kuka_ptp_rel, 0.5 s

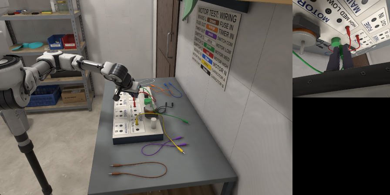R joints -90 88 93 125 -50 -92 -96, 659 294 150, 31 52 -80, -87 50 -1, 9. Torso joints 673. Base. Camera 622 -579 636, 10 86 -50, 99 -12 -1

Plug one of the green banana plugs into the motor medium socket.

PTP_REL {A1 -0.79, A2 -4.20, A3 5.46, A4 -0.80, A5 6.59, A6 2.19, A7 -0.60}
GRIP(0.0)
SET_torso({t1 -1.0})
